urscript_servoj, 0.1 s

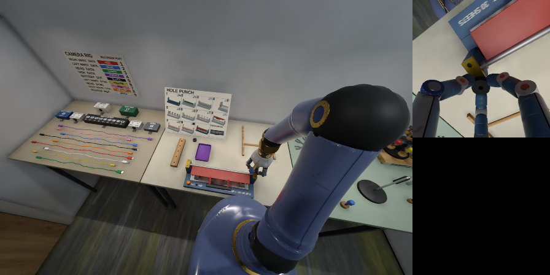R joints 7 18 5 135 -5 28 -27, 378 -22 121, -1 -2 -100, 88 48 -2, 20, tips 0 -19 147, 16 8 146, -16 9 146. Torso joints 572. Base. Camera 14 164 790, 61 11 -79, 18 -98 0
servoj([0.1271, 0.3111, 0.0821, 2.3480, -0.0950, 0.4931, -0.4662])
rq_move(218)
set_thumb([0.000, -0.019, 0.147])
set_index([0.016, 0.008, 0.146])
set_middle([-0.016, 0.009, 0.146])
set_torso([0.572])
set_base([0.000, 0.000, 0.0000])

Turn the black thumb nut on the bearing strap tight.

servoj([0.0455, 0.3141, -0.0184, 2.3374, 0.0008, 0.5060, -0.0853])
rq_move(245)
set_thumb([0.000, -0.007, 0.141])
set_index([0.000, 0.002, 0.138])
set_middle([-0.001, 0.001, 0.139])
set_base([0.000, 0.000, 0.0001])
